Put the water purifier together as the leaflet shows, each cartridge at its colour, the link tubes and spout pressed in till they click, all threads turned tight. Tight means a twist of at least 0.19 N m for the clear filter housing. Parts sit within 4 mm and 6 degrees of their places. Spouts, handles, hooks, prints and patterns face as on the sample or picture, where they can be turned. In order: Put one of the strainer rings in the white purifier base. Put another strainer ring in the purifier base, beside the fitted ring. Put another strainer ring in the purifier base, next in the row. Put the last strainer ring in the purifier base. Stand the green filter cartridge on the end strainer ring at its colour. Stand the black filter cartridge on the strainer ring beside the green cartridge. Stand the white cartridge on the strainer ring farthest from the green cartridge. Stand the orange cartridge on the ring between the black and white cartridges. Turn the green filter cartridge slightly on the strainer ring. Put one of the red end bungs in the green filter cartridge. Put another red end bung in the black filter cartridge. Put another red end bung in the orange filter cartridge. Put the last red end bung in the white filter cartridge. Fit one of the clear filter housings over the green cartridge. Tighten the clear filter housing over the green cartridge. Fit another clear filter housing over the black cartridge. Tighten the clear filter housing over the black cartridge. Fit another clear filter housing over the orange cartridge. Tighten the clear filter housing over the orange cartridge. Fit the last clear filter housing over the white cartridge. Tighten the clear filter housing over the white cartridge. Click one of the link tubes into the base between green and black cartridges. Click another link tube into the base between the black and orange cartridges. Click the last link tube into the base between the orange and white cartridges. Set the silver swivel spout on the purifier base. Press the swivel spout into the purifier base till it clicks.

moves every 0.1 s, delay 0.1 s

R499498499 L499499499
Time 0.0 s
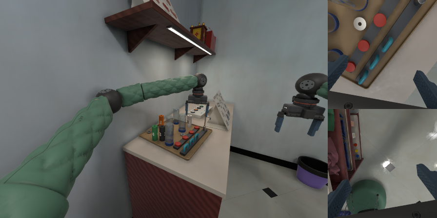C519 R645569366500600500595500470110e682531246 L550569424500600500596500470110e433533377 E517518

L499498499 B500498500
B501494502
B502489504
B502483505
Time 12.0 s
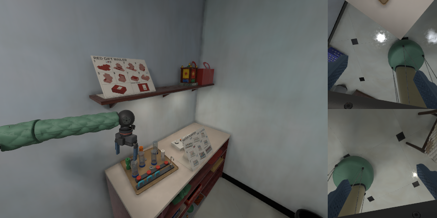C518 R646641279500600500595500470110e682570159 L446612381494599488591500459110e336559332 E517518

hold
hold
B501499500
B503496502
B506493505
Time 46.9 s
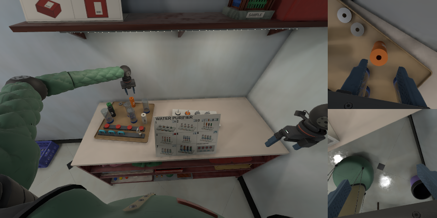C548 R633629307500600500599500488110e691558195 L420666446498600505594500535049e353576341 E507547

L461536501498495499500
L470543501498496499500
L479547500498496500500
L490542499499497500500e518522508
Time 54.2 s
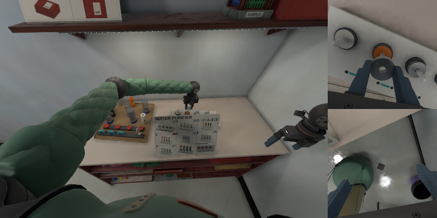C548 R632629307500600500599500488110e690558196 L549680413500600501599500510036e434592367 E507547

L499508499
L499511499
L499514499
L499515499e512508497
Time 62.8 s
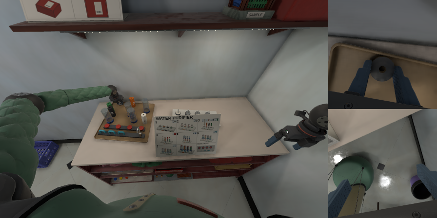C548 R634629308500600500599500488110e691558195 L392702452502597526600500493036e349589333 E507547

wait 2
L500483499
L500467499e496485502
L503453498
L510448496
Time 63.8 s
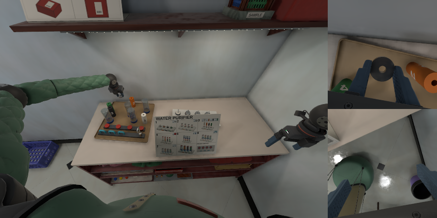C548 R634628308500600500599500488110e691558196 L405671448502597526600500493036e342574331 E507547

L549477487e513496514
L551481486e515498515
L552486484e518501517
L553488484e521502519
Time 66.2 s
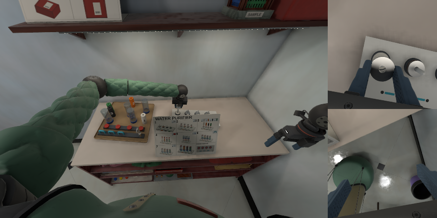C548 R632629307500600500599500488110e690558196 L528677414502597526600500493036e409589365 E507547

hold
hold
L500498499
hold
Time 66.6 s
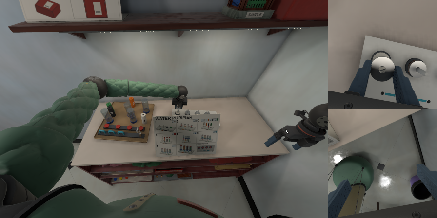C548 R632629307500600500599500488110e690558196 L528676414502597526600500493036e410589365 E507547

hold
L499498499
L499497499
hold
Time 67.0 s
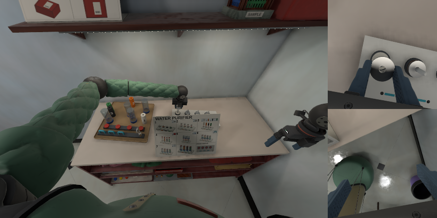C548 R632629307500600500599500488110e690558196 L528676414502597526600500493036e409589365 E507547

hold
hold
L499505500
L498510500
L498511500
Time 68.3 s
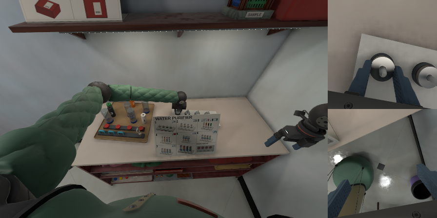C548 R632629307500600500599500488110e690558196 L528690415502597526600500493036e412597364 E507547

L499500499
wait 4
L498499499
hold
hold
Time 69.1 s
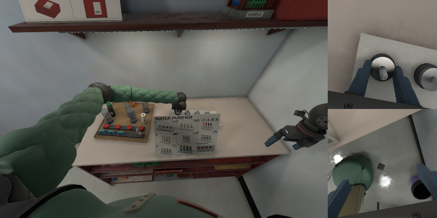C548 R632629307500600500599500488110e690558196 L528691415502597526600500493036e412597364 E507547

hold
L499499499500500500519
hold
hold
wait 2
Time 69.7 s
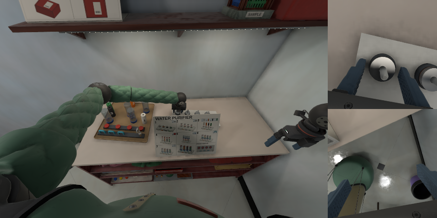C548 R632629307500600500599500488110e690558196 L528691415502597526600500493055e412597364 E507547

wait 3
L497484499
L493468499499499500500
L483457500e486479504
L473456501498499500500e477475502
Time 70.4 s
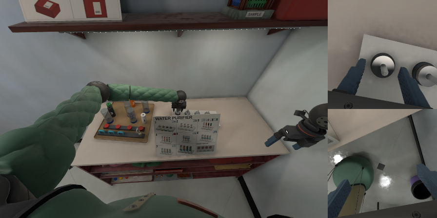C548 R632629307500600500599500488110e690558196 L526683415502597525600500493055e407591364 E507547

L462460502497499500500e470478498
L455466503e465483494
L449475503497499500500e463486491
L447481503496499500500e463488489
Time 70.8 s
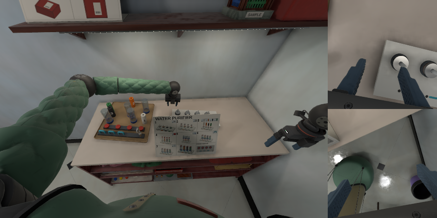C548 R632629307500600500599500488110e690558196 L510667416501597522600500494055e390583362 E507547

L445485503496499500500e463489487
L445489503497499500500e465491486
L445491504497499500500e465491484
L444493504497499501500
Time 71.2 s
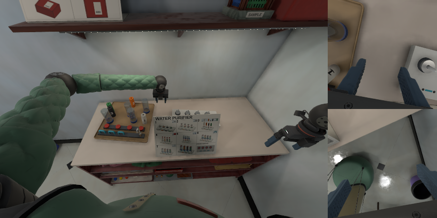C548 R633629307500600500599500488110e690558196 L487662418501598517600499496055e372577354 E507547

L445495503497499501500
L444497503
L444499503498499500500e472496481
L444499503498499500500e474493482
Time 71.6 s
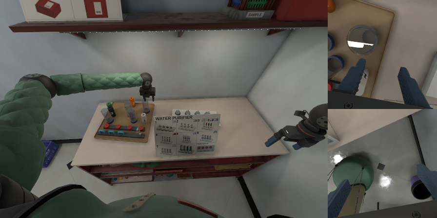C548 R633629308500600500599500488110e691558196 L463660420500599514600500497055e357575345 E507547

L444499504498499500500e475494481
L443499504497499500500e476497480
L444499504e478495481
L445499503498500500500
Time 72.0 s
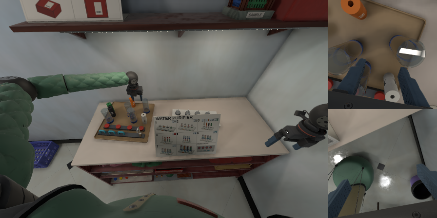C548 R633629308500600500599500488110e691558196 L439660422501600510600500498055e345572335 E507547

L443498504498499500500
L444499503498499500500
L443500503498499501500e485495484
L445499504498499501500
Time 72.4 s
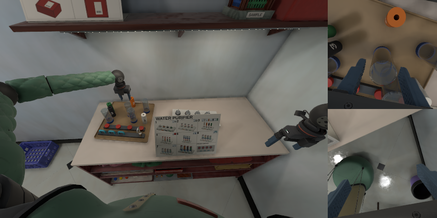C548 R634629308500600500599500488110e691558196 L415661423500600507600500499055e336569325 E507547

L445500504497499500500
L444504503497499500500
L446510503498499500500e494502492
L450517503498499500500e498503497
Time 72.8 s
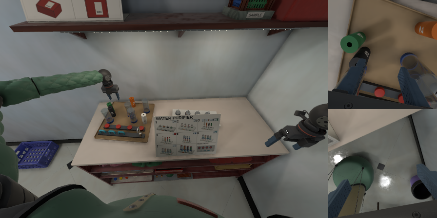C548 R634629308500600500599500488110e691558196 L392662426500600503600500501055e330569318 E507547

L465523501498500500500
L479526500498500501500
L493516500
hold
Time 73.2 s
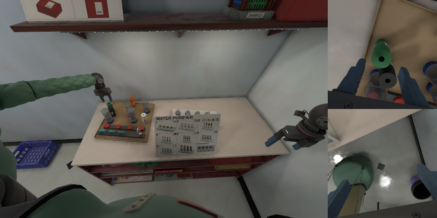C548 R634629308500600500599500488110e692558196 L379672426500600500600500501055e331572318 E507547

hold
hold
hold
hold
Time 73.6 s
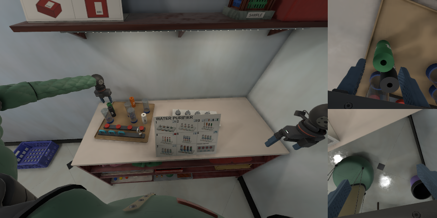C548 R634629308500600500599500488110e691558196 L379673426500600500600500501055e331572318 E507547

hold
L501499499
hold
hold
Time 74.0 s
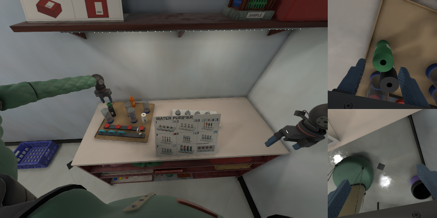C548 R634629308500600500599500488110e691558196 L379673426500600500600500501055e331572318 E507547

hold
L500507499
L500517499
L500523499
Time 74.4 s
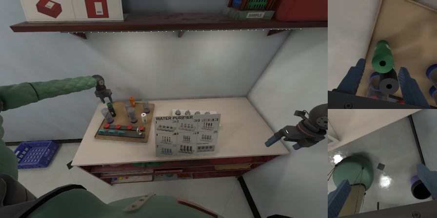C548 R634629308500600500599500488110e691558196 L379677426500600500600500501055e332574319 E507547

L500522500
L499519499
L500513499
L500506499
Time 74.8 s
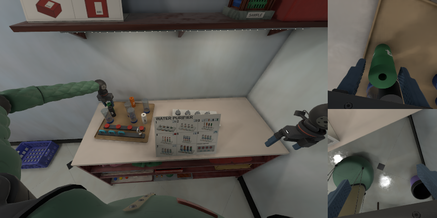C548 R634629308500600500599500488110e691558196 L379685426500600500600500501055e334577320 E507547

hold
hold
hold
L500498499500500500470
hold
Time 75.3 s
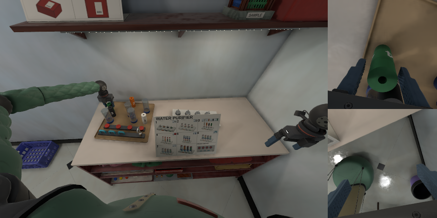C548 R634629308500600500599500488110e691558196 L379686427500600500600500501055e334578321 E507547

hold
hold
hold
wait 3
L499484499e501493503
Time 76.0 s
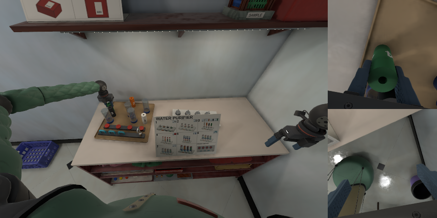C548 R634629308500600500599500488110e691558196 L379685427500600500600500501037e334577320 E507547

L499467499e497487500
L500452500e494483496
L501446498e494483496
L506442500e496483498
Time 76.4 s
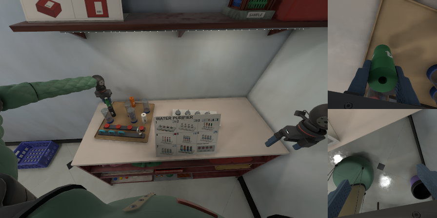C548 R634629308500600500599500488110e691558196 L379668426500600500600500501037e330570317 E507547

L513446501e500484503
L524451503
L535456505500501500500
L544466506
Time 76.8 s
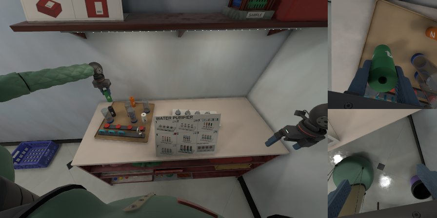C548 R634628308500600500599500488110e692558196 L389647428500600500600500501037e330564319 E507547

L549474507
L552483506500501500500e524498529
L554487507e527497531
L554491507
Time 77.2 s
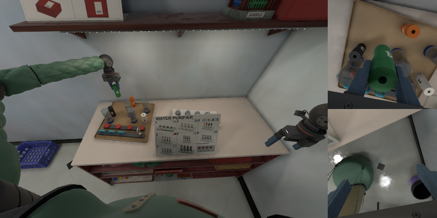C548 R634629308500600500599500488110e691558196 L411639431499600500600501500037e338562329 E507547

L554496507500501499500
L554499507
L555500507e538504534
L554502507
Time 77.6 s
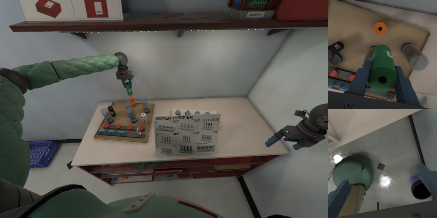C548 R633628308500600500599500488110e691558195 L435638435500600500600500499037e351563341 E507547

L553502506500501500500
L554503504
L553503502e542506527
L553503500501501500500e543504526
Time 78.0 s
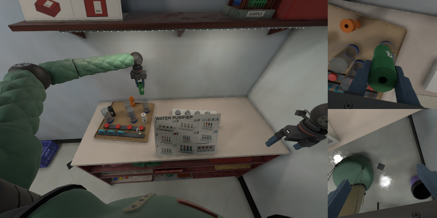C548 R633628307500600500599500488110e691558195 L458640437500600499600500498037e366565352 E507547

L554502499e542505523
L555504497e545508523
L555503496e547508522
L553503495e545507519
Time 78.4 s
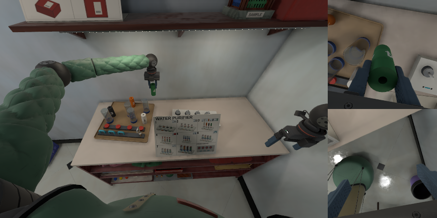C548 R633629307500600500599500488110e690558195 L482643436499600500600501497037e382567361 E507547

L554502494e547507518
L553502492500501500500e546508515
L553502491e548508514
L552503489e547507512
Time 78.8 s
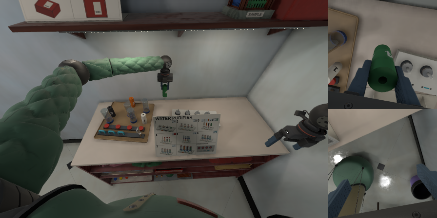C548 R633629307500600500599500488110e690558195 L506645434499600500600501496037e399569367 E507547

L553503488e550509511
L553502487501501499500e549509509
L552502486e550508508
L553503484500501500500e553509506
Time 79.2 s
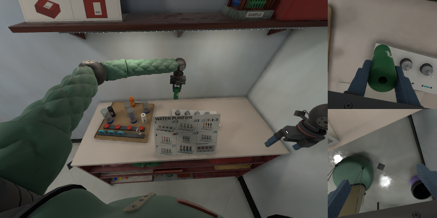C548 R632629307500600500599500488110e690558195 L529647429500600500600500496037e417572370 E507547

L553503484e554508504
L551503484e552506502
L551503483e553507500
L552502482500501499500e554508498
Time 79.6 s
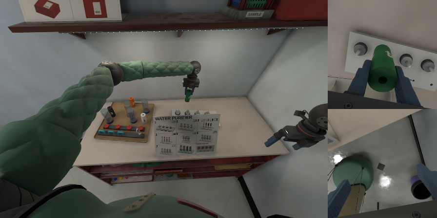C548 R632629307500600500599500488110e690558195 L552649422499600500600501495037e436574372 E507547

L552502482e556508496
L552502482e558508494
L552503481501501500500e558508491
L549506482e558509489
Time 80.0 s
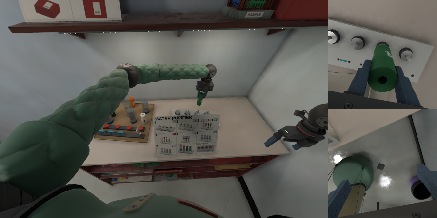C548 R632629307500600500599500488110e689558196 L574651415499600500600501494037e457576370 E507547

L547511483e558512486
L534517488e548515486
L521521492e536516487
L508513496
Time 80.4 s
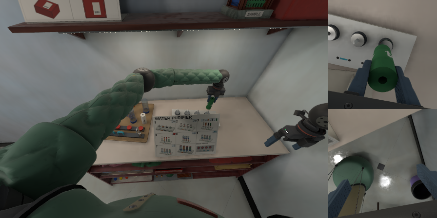C548 R631629307500600500599500488110e689558196 L590659410499600500600501493037e472580366 E507547

L500503498
hold
hold
hold
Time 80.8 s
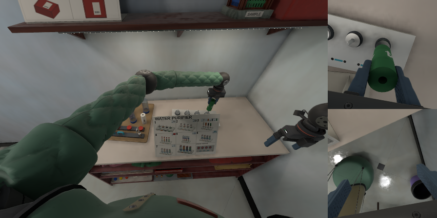C548 R631629307500600500599500488110e689558196 L591660409499600500600501493037e473581365 E507547

hold
L500504498
L499510498499501499500
L498511498
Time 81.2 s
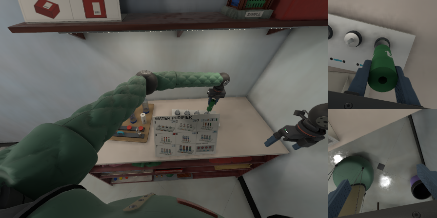C548 R631629307500600500599500488110e689558196 L591662409500600500600500493037e473582365 E507547

L498508499
L499509499
L499514498
L499517498
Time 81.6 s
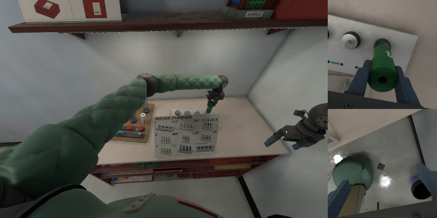C548 R632629307500600500599500488110e689558196 L591667409500600500600500492037e475585364 E507547

L499517498
L499514499
L499510499
hold
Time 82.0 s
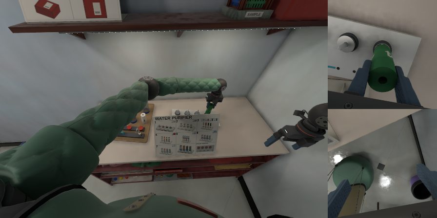C548 R632629308500600500599500488110e689558196 L591672410500600500600500492037e476588363 E507547

L499503498
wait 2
L499501498500499500518
L499499498
hold
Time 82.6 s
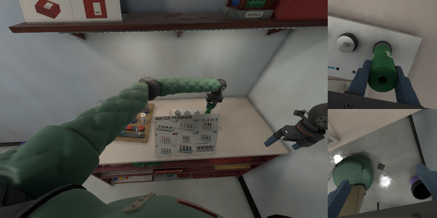C548 R632629308500600500599500488110e689558197 L591672410500600500600500493041e476588363 E507547

hold
hold
hold
hold
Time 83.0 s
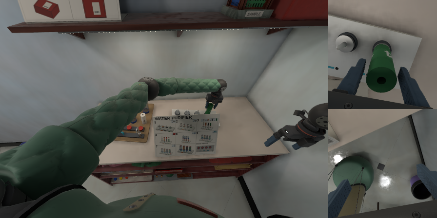C548 R631629307500600500599500488110e689558196 L591672409500600500600500493055e475588363 E507547

hold
hold
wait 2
L498498499
L497497499
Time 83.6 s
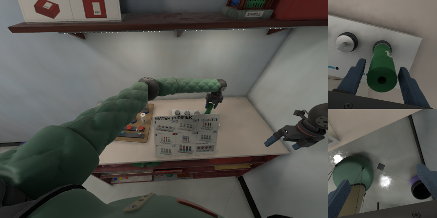C548 R631629307500600500599500488110e689558196 L591672409500600500600500493055e475588363 E507547

Le511498497
L498498499
hold
hold
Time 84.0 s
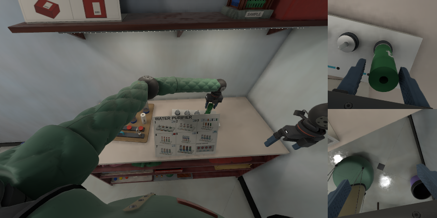C548 R631629307500600500599500488110e689558196 L591672409500600500600500493055e475587363 E507547

L499483499
L497468499
L489458499
L478457499500499500500
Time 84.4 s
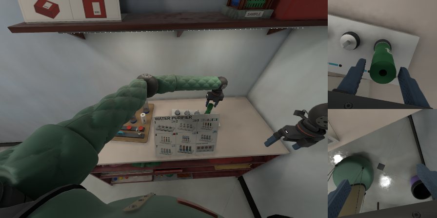C548 R631629307500600500599500488110e689558196 L590664409500600500600500493055e471582365 E507547

L463467500500498500500e470484511
L452483500e459492509
L445492501499498500500e455498507
L444499501499497500500e454502504
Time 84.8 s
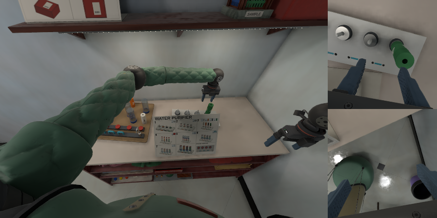C548 R631629307500600500599500488110e689558196 L573653410500600500600500495055e450577371 E507547

L445501501e456503502
L445501500500498500500e455504500
L445501500500498500500e457502499
L443502500e456501497
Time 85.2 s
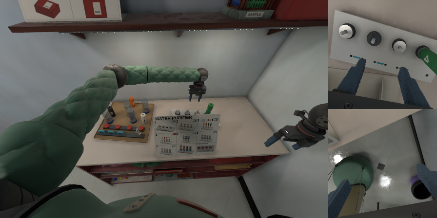C548 R632629307500600500599500488110e690558195 L550653410500600500600500499055e427576371 E507547

L445501501499498500500e459502495
L444501501e457500493
L444501500500498500500e459500492
L444501501e458500490
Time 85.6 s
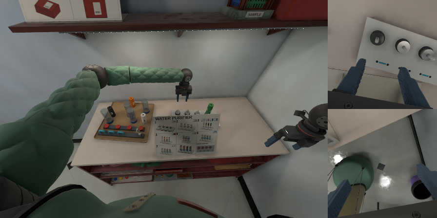C548 R632629307500600500599500488110e690558196 L527654411501600500600499501055e406575368 E507547

L444501501500498501500e461500489
L444501500e460499487
L445501500500498500500e462499486
L443501501e461500484
